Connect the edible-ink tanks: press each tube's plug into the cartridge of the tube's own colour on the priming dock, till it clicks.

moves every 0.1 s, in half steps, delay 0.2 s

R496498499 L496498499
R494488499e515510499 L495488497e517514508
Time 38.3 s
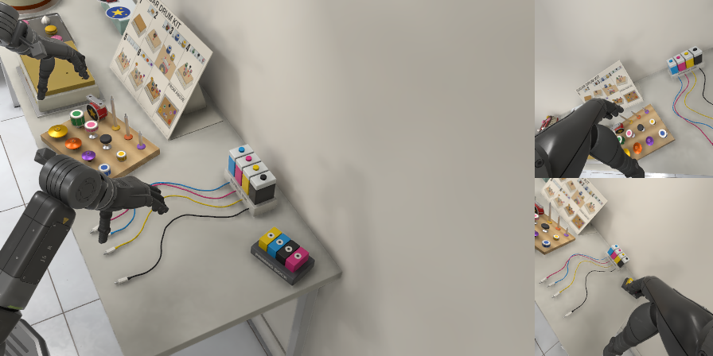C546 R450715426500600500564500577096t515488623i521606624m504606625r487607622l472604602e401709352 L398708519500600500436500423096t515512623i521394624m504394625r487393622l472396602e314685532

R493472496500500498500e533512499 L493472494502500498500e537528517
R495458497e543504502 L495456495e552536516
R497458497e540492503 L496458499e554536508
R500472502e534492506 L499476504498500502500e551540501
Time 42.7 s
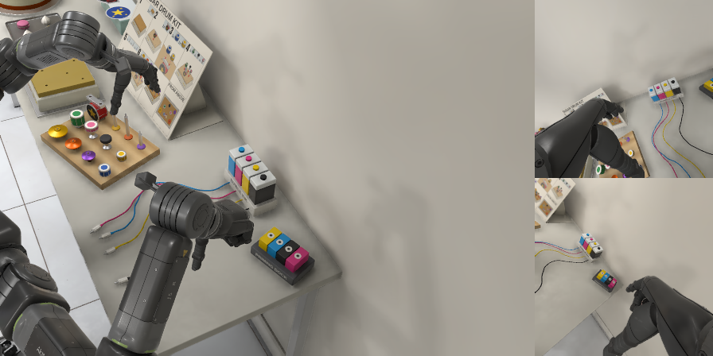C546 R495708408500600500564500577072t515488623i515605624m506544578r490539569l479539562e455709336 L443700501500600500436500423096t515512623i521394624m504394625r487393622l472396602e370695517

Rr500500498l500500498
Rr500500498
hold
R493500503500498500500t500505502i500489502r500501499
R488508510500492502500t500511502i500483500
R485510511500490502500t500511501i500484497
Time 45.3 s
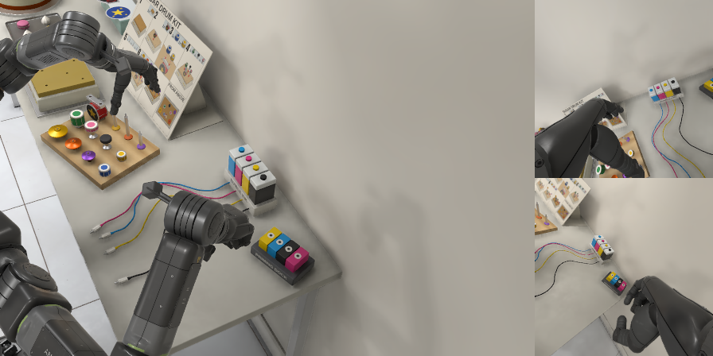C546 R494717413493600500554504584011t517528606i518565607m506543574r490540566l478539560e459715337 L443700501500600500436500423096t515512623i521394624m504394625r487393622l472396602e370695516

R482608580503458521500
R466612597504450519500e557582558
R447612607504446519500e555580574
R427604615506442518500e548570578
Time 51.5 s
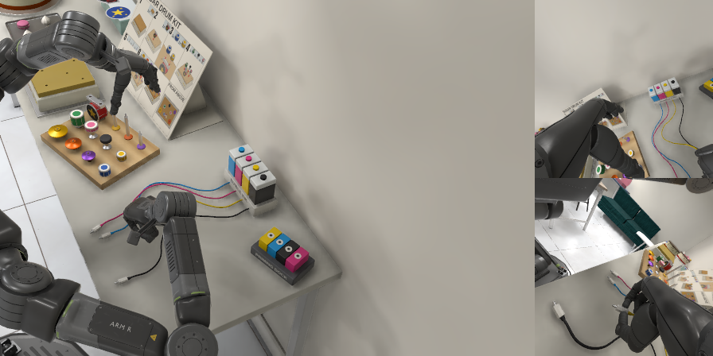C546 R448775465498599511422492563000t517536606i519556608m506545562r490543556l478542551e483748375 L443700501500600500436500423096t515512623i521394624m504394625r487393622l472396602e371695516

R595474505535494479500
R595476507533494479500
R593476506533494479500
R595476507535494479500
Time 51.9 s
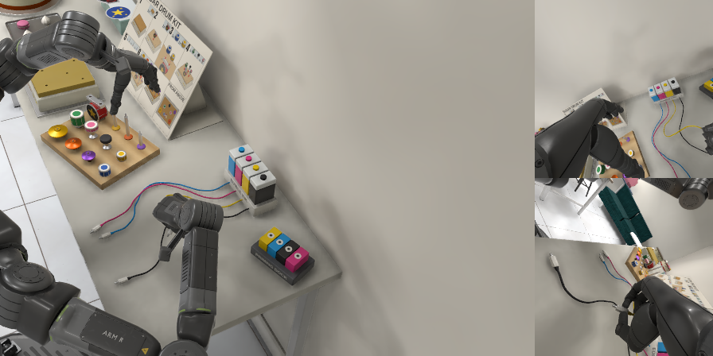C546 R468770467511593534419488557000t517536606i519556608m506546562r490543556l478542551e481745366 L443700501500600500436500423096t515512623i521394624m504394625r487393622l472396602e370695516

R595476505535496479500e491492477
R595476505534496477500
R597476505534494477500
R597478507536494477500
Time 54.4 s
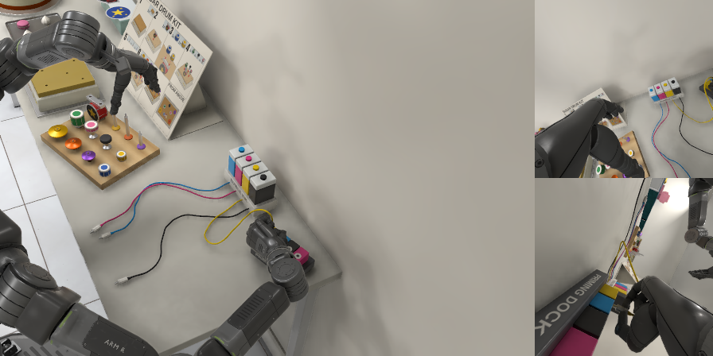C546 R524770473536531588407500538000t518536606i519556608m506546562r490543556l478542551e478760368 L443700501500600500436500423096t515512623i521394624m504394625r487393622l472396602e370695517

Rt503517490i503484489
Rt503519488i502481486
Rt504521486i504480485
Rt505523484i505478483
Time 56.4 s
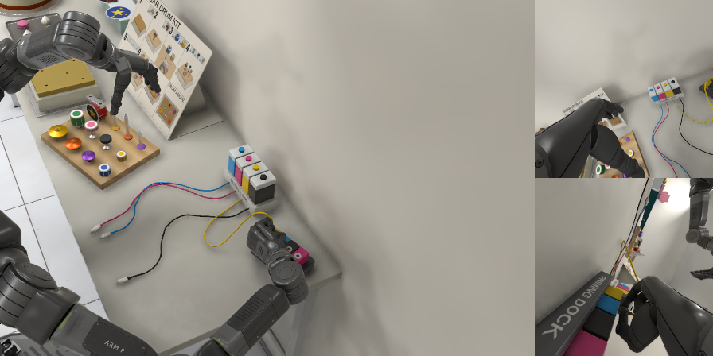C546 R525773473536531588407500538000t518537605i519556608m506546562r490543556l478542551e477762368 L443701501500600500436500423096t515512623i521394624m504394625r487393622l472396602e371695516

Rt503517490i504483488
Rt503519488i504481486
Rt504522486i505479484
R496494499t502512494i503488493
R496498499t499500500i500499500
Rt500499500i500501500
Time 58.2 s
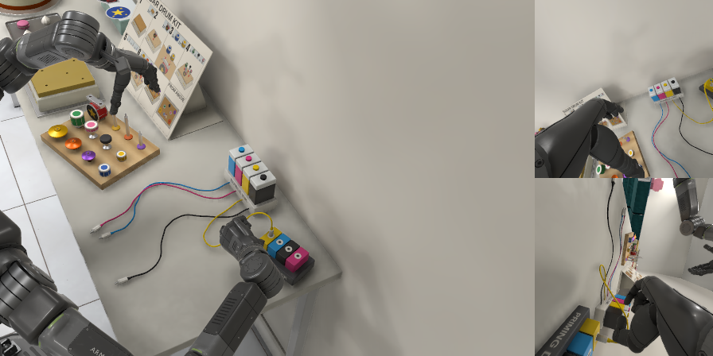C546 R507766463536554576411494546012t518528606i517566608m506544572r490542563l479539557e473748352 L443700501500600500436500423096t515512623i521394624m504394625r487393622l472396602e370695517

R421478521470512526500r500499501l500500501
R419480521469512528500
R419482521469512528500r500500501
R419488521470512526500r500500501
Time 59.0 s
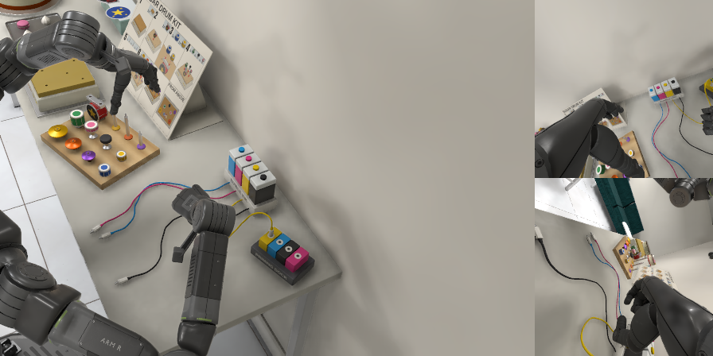C546 R477761469520589542424487563011t518528606i517566608m506544574r490540566l479539560e480750366 L443700501500600500436500423096t515512623i521394624m504394625r487393622l472396602e370695516

R421508521470512526500
R421506521470512526500e511504562
R421506521470512526500
R421512521470512524500
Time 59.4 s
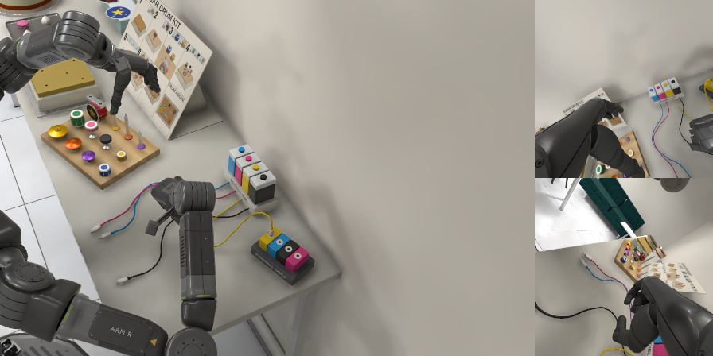C546 R461763473506598521431489572011t518528606i517566608m506544574r490540566l479539560e483753380 L443700501500600500436500423096t515512623i521394624m504394625r487393622l472396602e370695516

R422522519470512526500
R424534518472512524500
R431548513474510523500
R439560509477508519500
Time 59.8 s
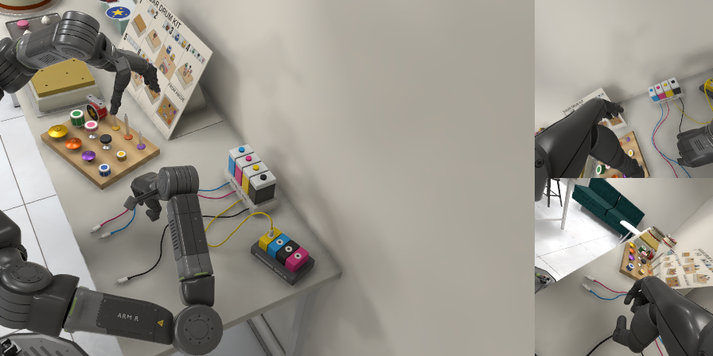C546 R445766476490600501439493579011t518528606i517566608m506544574r490540566l479539560e484754392 L443700501500600500436500423096t515512623i521394624m504394625r487393622l472396602e370695516

R447564507482506516500
R456560505485506511500
R465550502490506510500
R475532503492504506500
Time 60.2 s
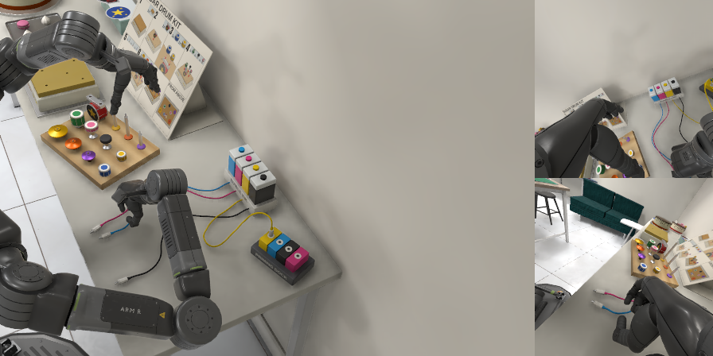C546 R433777478476596486444498583011t518528606i517566608m506544574r490540566l479539560e482760398 L443700501500600500436500423096t515512623i521394624m504394625r487393622l472396602e370695516

R487516501
hold
hold
hold
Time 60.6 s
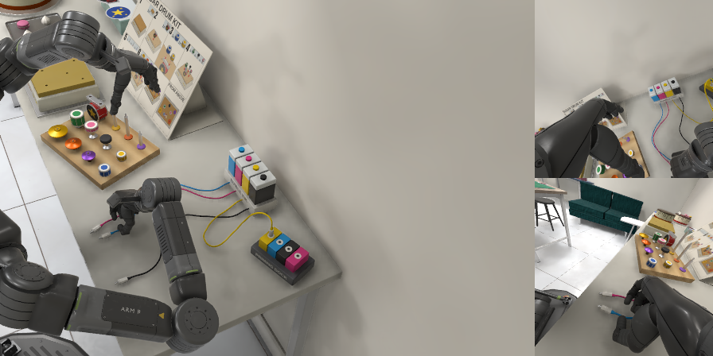C546 R428784478471594481446501584011t518528606i517566608m506544574r490540566l479539560e481764399 L443700501500600500436500423096t515512623i521394624m504394625r487393622l472396602e370695516

R488506489502494500500
R478516481502488498500
R470526477502484498500
R474530480500486500500
R482528488500490500500
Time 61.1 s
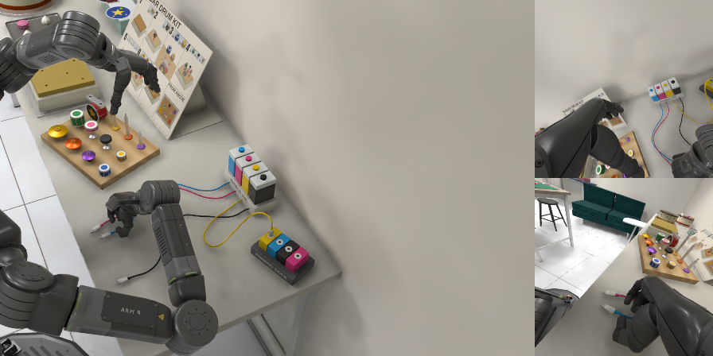C546 R427786477471594481444500583011t518528606i517566608m506544574r490540566l479539560e480765398 L443700501500600500436500423096t515512623i521394624m504394625r487393622l472396602e370695516

R493520494
R498510500
hold
R498500500t500500501
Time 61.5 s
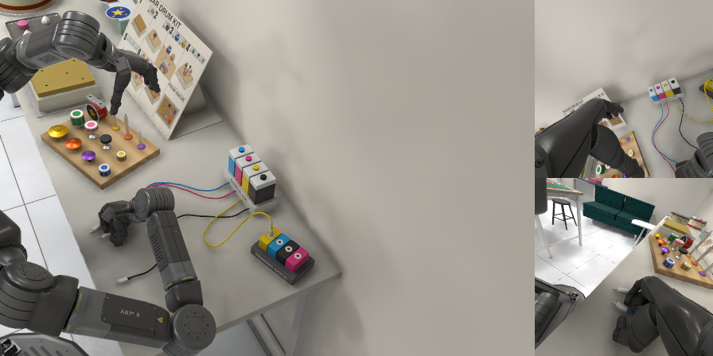C546 R423792474474594479438500578011t518528606i517566608m506544574r490540566l479539560e479768397 L443700501500600500436500423096t515512623i521394624m504394625r487393622l472396602e370695516

Rt500504501i501495501
hold
Rt500504500
Rt499503500i500495500
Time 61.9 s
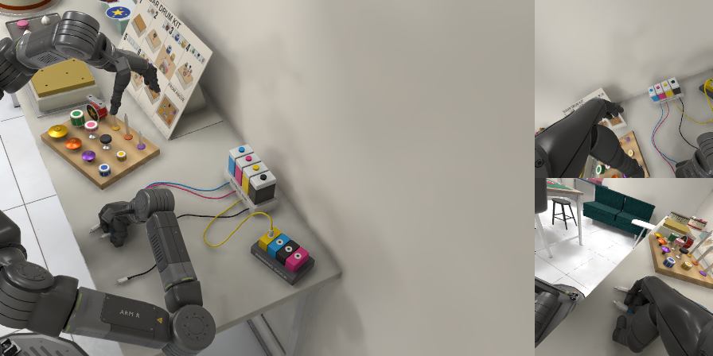C546 R423792474474594479438500578011t518529606i518565608m506544574r490540566l479539560e479768397 L443700501500600500436500423096t515512623i521394624m504394625r487393622l472396602e370695516

Ri500495500
Rt499502500i500495500
Rt500503500i501495500
Rt500503498i501496497
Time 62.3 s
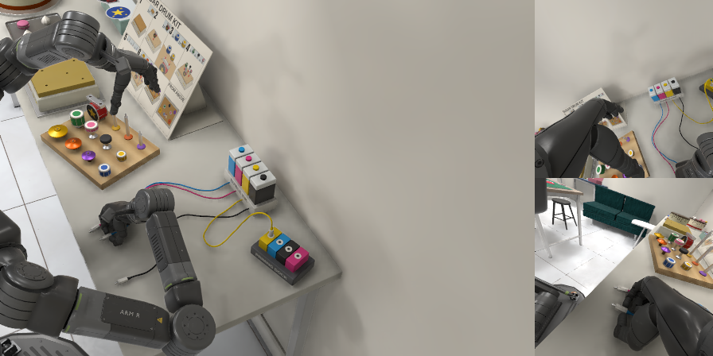C546 R423792474474594479438500578003t518533606i518559608m506544574r490540566l479539560e479768397 L443700501500600500436500423096t515512623i521394624m504394625r487393622l472396602e371695516

Rt502512493i503488492m500500498r500500498l500501498
Rt502521486i504481485m500500497r500500497l501500497
Rt503523486i505480485m500500497
Rt502520489i504481488m500500497r500500497l501501497
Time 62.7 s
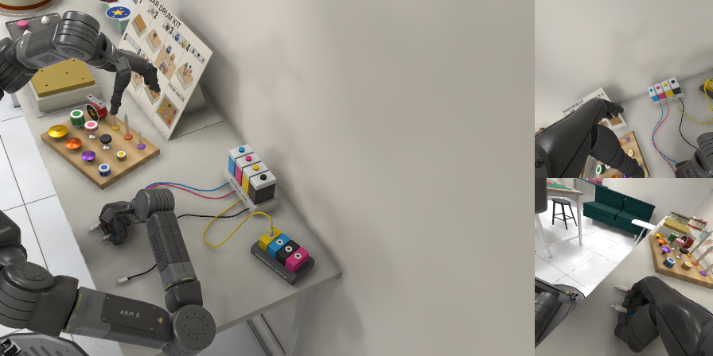C546 R423792474474594479438500578000t518535605i519556607m507544574r490540566l479539559e479768397 L443700501500600500436500423096t515512623i521394624m504394625r487393622l472396602e371695516

Rt502515492i503485491m500500497r500500497l501500497
Rt501511495i502488494m500500497
Rt502514492i503486491m500500497r500500497l500500498
R498498500t502518490i503483489m500500497l500500498
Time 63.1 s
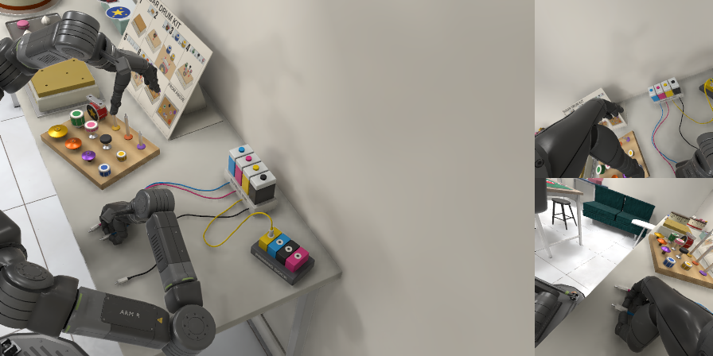C546 R423792474474594479438500578000t518536605i519555607m507544570r490540562l479540555e479768397 L443700501500600500436500423096t515512623i521394624m504394625r487393622l472396602e371695516

R498484500505498497500t503520487i503481486m500500497r500501497
R502464498512498492500t503522485i504479484m500500497l500501498e511478496
R513442495520496486500t503518489i504482488m500500497r499501498
R528430492525494481500t502514492i503486491m500500497r499501498l500501498
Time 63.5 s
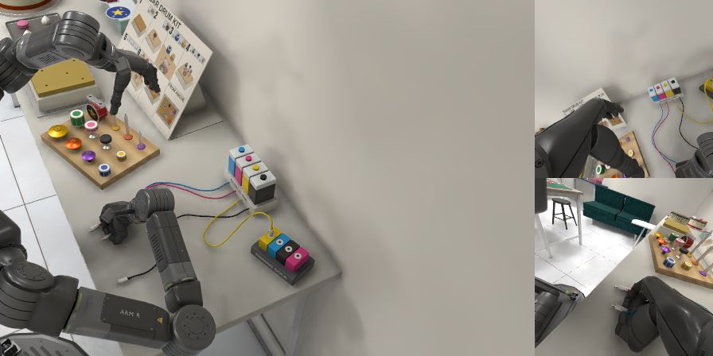C546 R423791474474594480437499578000t518536606i519555607m507544566r491540559l479539553e479768397 L443700501500600500436500423096t515512623i521394624m504394625r487393622l472396602e370695516

R552434489531492480500t501510495i502489494m500501498
R575448486533490479500r500501499l500501499
R592462484534490477500m500501500r500502499
R600468483534492475500
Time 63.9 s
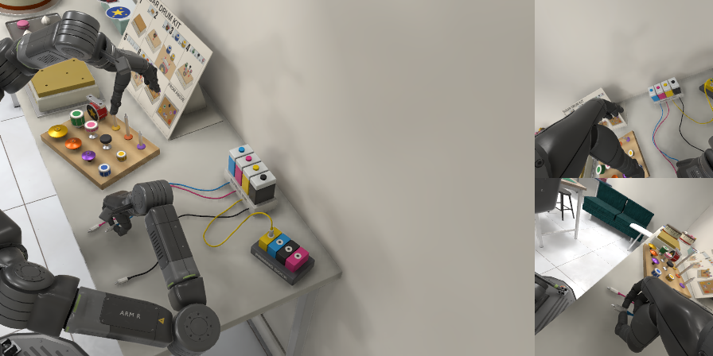C546 R429780473485599495434494575000t518536606i519555608m507544562r490542556l479541551e482761393 L443700501500600500436500423096t515512623i521394624m504394625r487393622l472396602e371695516

R604472482534492475500
R602472482534492477500
R602474484534490477500
R602474484534490475500
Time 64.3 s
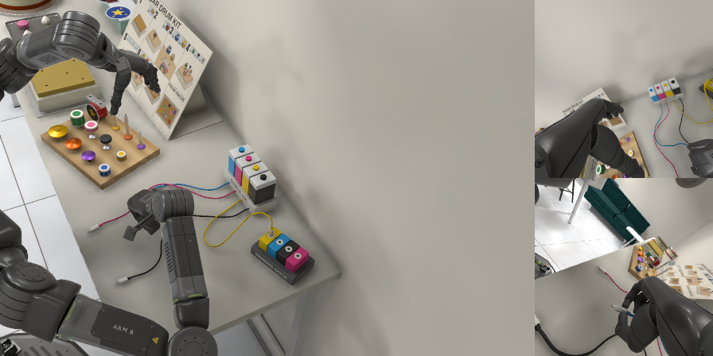C546 R449773471501598518428488569000t518535606i519555608m507545562r490543555l478541550e482756378 L443700501500600500436500423096t515512623i521394624m504394625r487393622l472396602e371695516

R604474484534492475500e483472439
R604474484534492475500
R604474482534492475500
R602474484534490475500
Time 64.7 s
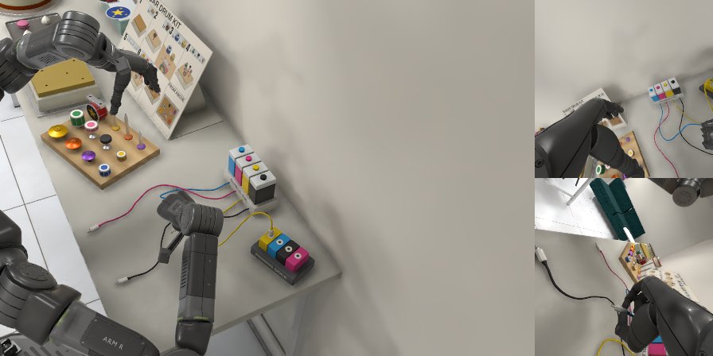C546 R470768469514591540422485561000t518535606i519555608m507545562r490543555l478541550e479751364 L443700501500600500436500423096t515512623i521394624m504394625r487393622l472396602e370695516

R604474484534492475500
R606476485534492475500
R606478485534492475500
R601480488534490475500t502512493i503488492e503524515
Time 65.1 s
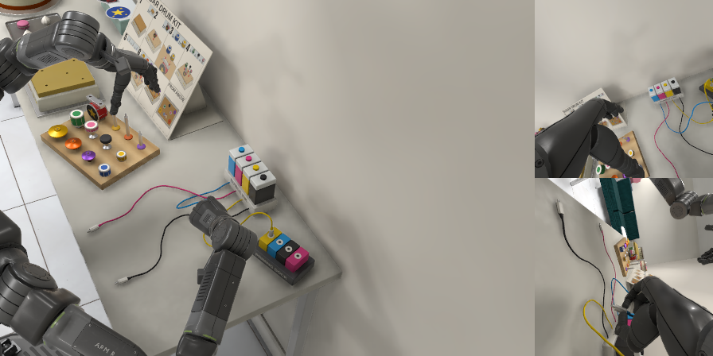C546 R489764467523578558417484554000t518535606i519555608m507545562r490543555l478541550e476748357 L443700501500600500436500423096t515512623i521394624m504394625r487393622l472396602e370695516

R598492493532490474500i502489493
R592504500530492476500
R580522508527494479500t502514492i503486491
R567530513524496483500t502517490i501484489
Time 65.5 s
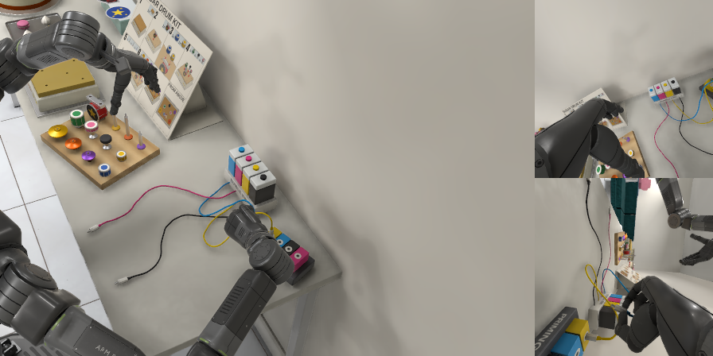C546 R513759464530555578411487544000t518535606i519555608m507545562r490543555l478541550e476753360 L443700501500600500436500423096t515512623i521394624m504394625r487393622l472396602e370695517

R550532513520496486500t502516490
R534524512513496489500t502512494i502488493l500501500
R517512506508498494500t501510495i502490494
hold
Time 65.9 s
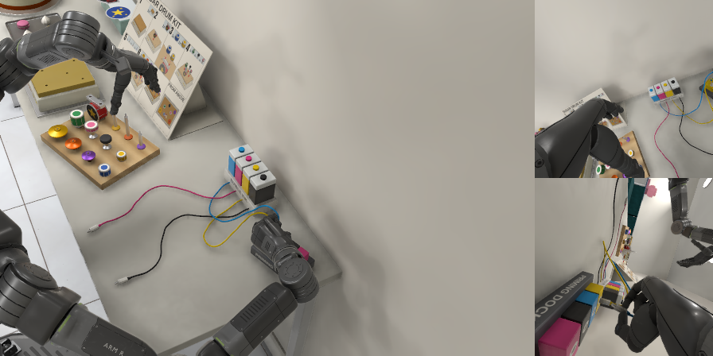C546 R527764467532537587408490538000t518536606i519555608m507545562r490543555l478541550e478762370 L443700501500600500436500423096t515512623i521394624m504394625r487393622l472396602e370695517

R498498500500502498500
hold
hold
hold
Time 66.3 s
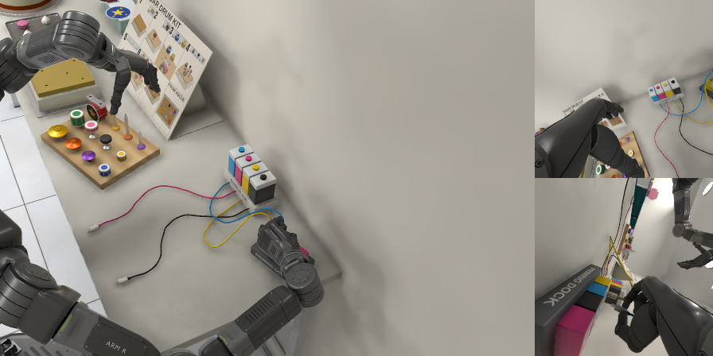C546 R530766468533533588408492537000t518535606i519555608m507545562r490543555l478542550e478764372 L443700501500600500436500423096t515512623i521394624m504394625r487393622l472396602e370695517

R496508499499500485500
R494516499500500473500
R494518499499500475500
R496512499
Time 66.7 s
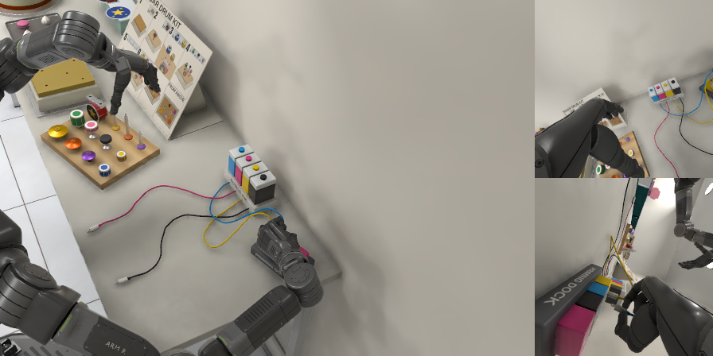C546 R530766468534533588408494538000t518535606i519555608m507545562r490543555l478542550e478764372 L443700501500600500436500423096t515512623i521394624m504394625r487393622l472396602e370695516

R498508500
R498508502
R498512500e500500502
R498518500
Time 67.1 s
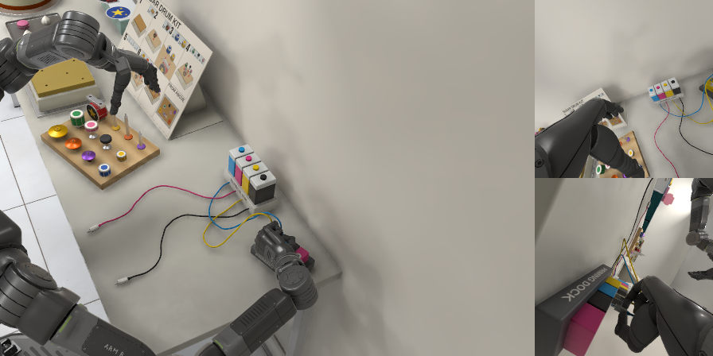C546 R530770468538529588408504538000t518535606i519555608m507545562r490543555l478542550e477765370 L443700501500600500436500423096t515512623i521394624m504394625r487393622l472396602e370695516

R500524498t503513493i503487492
R502528498t503515491i503485489
R504528499t505517490i504482488
Rt505519488i505480486
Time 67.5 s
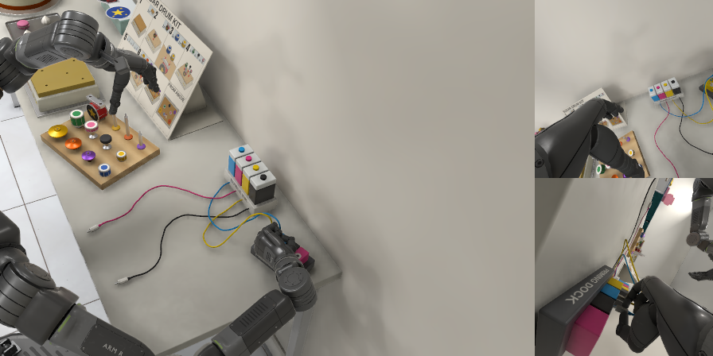C546 R530771468538528588408504538000t516536606i519556608m507545562r490543555l478542550e476765370 L442700501500600500436500423096t515512623i521394624m504394625r487393622l472396602e370695517

Rt505521486i505478483
R500512500498500500500t505522485
hold
R500508500
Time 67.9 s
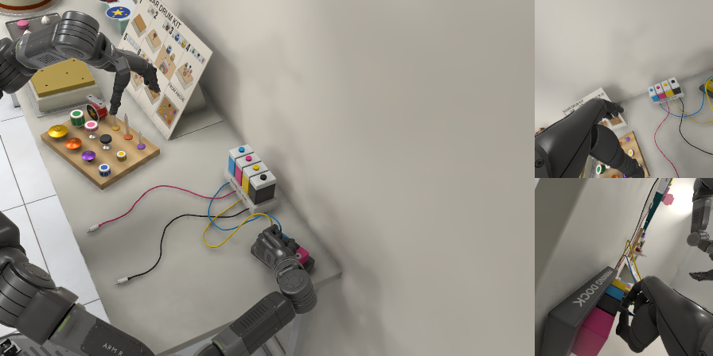C546 R530773468537528588408504538000t517536605i519556608m507545562r490543555l478542550e476766371 L443700501500600500436500423096t515512623i521394624m504394625r487393622l472396602e371695516

R498502500
R496496499
R496494499
R496492499
hold
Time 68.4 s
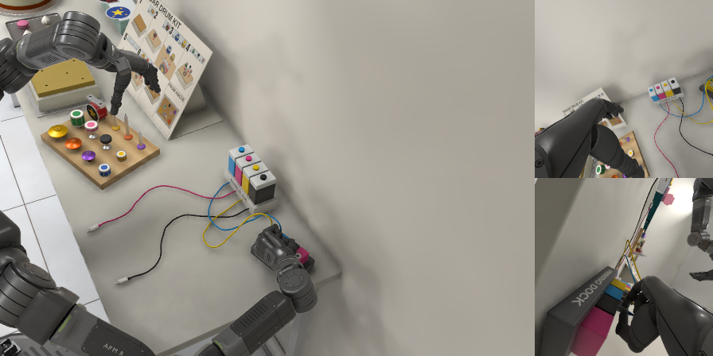C546 R530772468537529588408504538000t518536605i519556608m507545562r490543555l478542550e476766370 L443701501500600500436500423096t515512623i521394624m504394625r487393622l472396602e371695516

R496494499t503521487i505479484
Rt503517490i504482488m500501499
Rt502512493i503486491r500501499l500500499
Rt501508496i502491495
R496498499t500503498i500497498m500499500r500500499l501500500
Rt499500500i499500500m500499501r500499501l500500501
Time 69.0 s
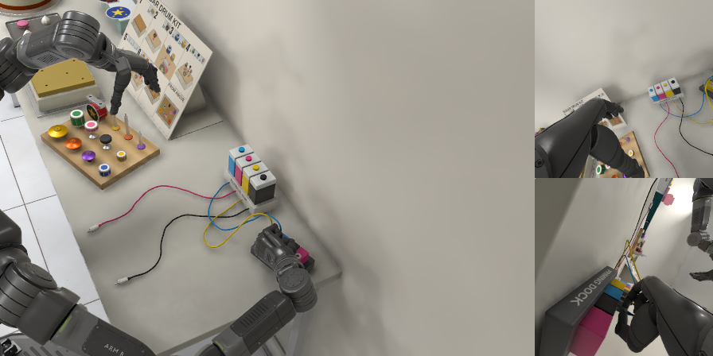C546 R530772468537529588408504538000t519536606i519555608m507546561r490544555l478542550e476765370 L443700501500600500436500423096t515512623i521394624m504394625r487393622l472396602e370695516

R498500500t500499500i500501500
R497498497t500499500i500502500
R490494488498500502500t500498499i500502499
R484488472495502503500t500494501i499507499m500500502r500500501l501500501
R474478451492502506500t500492501i499508499m500499506r500498504l501499503
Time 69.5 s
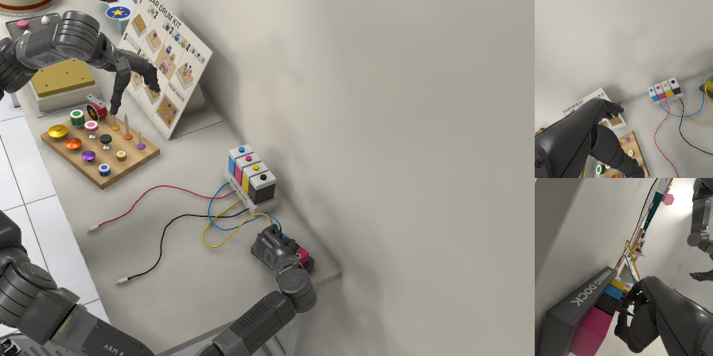C546 R530772467537529588408505538002t518534606i518557609m507545562r490543556l477542550e476765370 L443700501500600500436500423096t515512623i521394624m504394625r487393622l472396602e370695517

R462472440490504510500t499496500i499506500m500499508r500499503l501498504e484450425
R446468449482506516500m500498508r500498506l501497506
R432470464475510521500m500500506l500499503
R426472481470510524500t500501500r500500504
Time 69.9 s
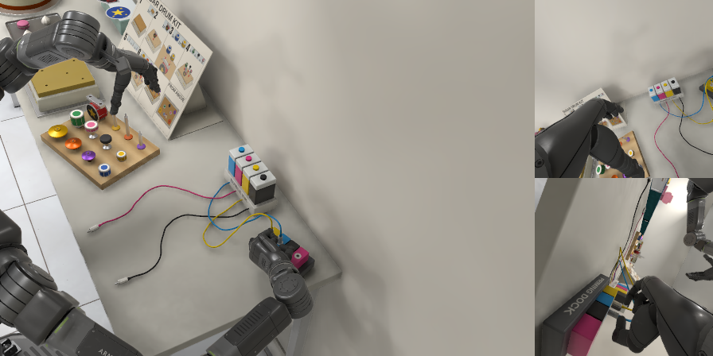C546 R525769459538534586408503539012t518527607i518565607m507544568r490542559l478541553e474760360 L443700501500600500436500423096t515512623i521394624m504394625r487393622l472396602e370695517

R426476490468510526500r500500502l500500502
R430478495470512526500m500500501r500500502
R431480495470512526500r500500502
R431480495470510526500r500500502l500500501
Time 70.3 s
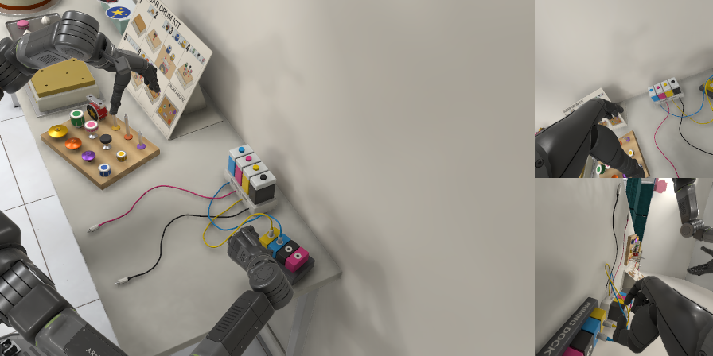C546 R512765454536555575411497546011t517528606i517565608m507544573r490541563l478540556e472743348 L443700501500600500436500423096t515512623i521394624m504394625r487393622l472396602e370695517

R431480495470510526500r500499501l501500501
R431484497470512526500
R431486497470512526500
R433490497470512526500
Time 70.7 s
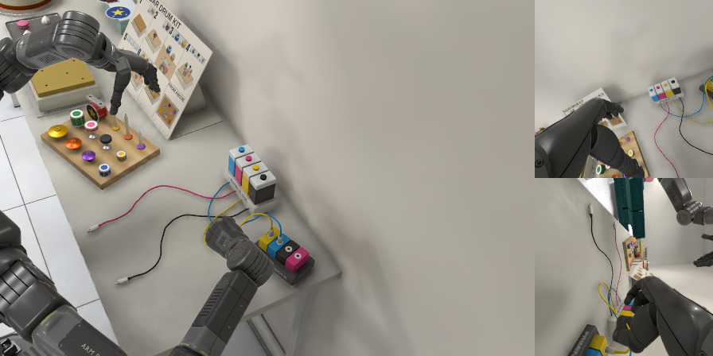C546 R499762452530575559416492553011t517528606i517565608m507543574r490541566l478540559e471737347 L443700501500600500436500423096t515512623i521394624m504394625r487393622l472396602e370695517

R433496497470512526500
R433500497470512526500
R431504497470512526500
R433506497470512526500
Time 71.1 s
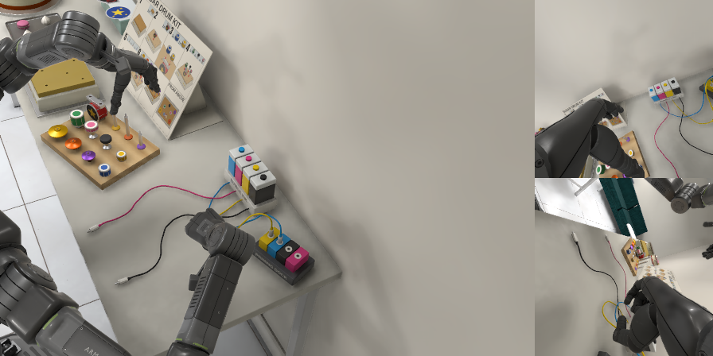C546 R486761451520590540422490562011t517528606i517565608m507543574r490540566l479539559e473743351 L443700501500600500436500423096t515512623i521394624m504394625r487393622l472396602e370695517

R433506497469510528500
R433508497469510528500
R435510498470512526500
R431518497470512526500
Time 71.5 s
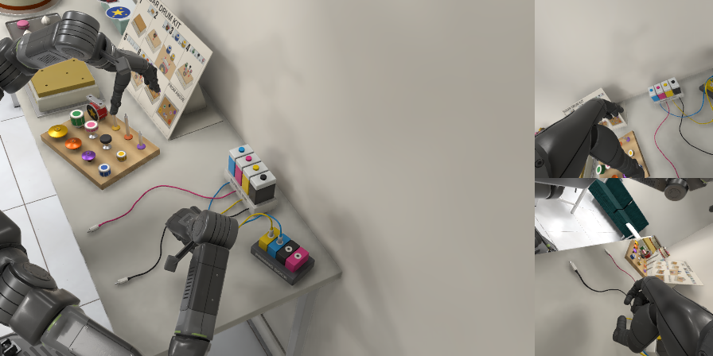C546 R473763450506598519429491570011t517528606i517565608m507543574r490540566l479539559e476747357 L443700501500600500436500423096t515512623i521394624m504394625r487393622l472396602e370695516

R431526495470512526500
R434540493472510524500
R438554492475510521500
R445562490478508518500
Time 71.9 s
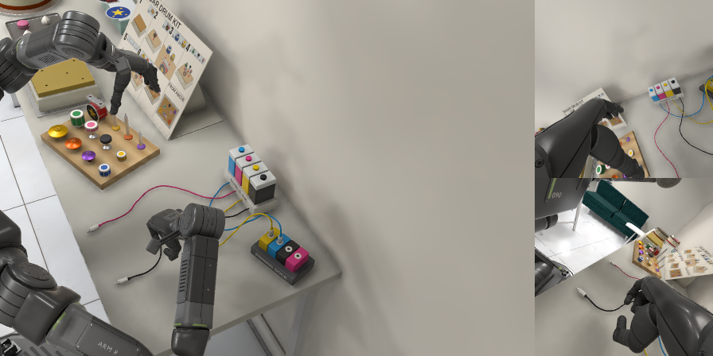C546 R459767448489599499436494577011t517528606i517565608m507543574r490540566l479539559e478751362 L443700501500600500436500423096t515512623i521394624m504394625r487393622l472396602e370695516

R451566489482506515500
R461556491487506511500
R473542494490504508500
R484522497
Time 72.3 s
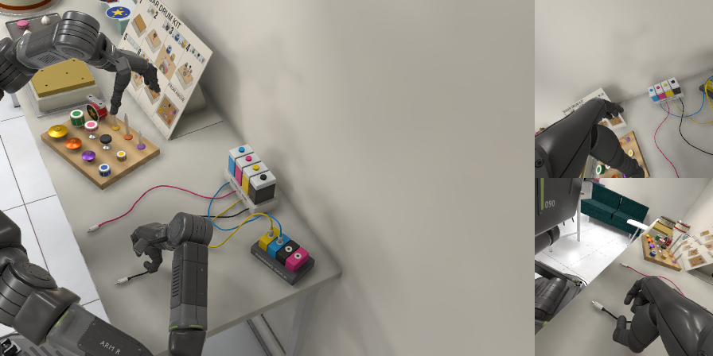C546 R449777446477596485441498581011t517528606i517565608m507543574r490540566l479539559e477754362 L443700501500600500436500423096t515512623i521394624m504394625r487393622l472396602e370695516

R492508498498500502500
hold
hold
R485506493
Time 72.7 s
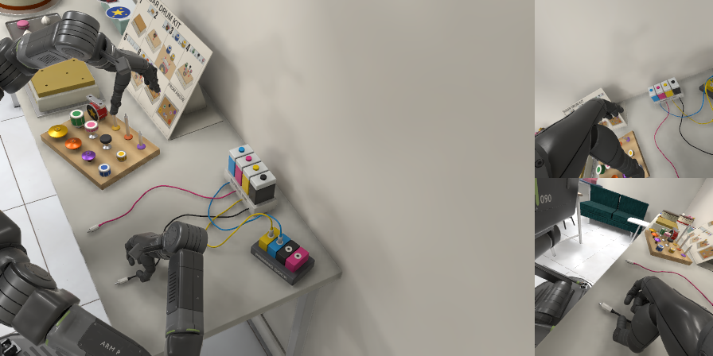C546 R445785445472594480443500582011t517528606i517565608m507543574r490540566l479539559e476756361 L443700501500600500436500423096t515512623i521394624m504394625r487393622l472396602e370695516

R472514486500502500500
R466526480
R467530480500502498500
R478528487
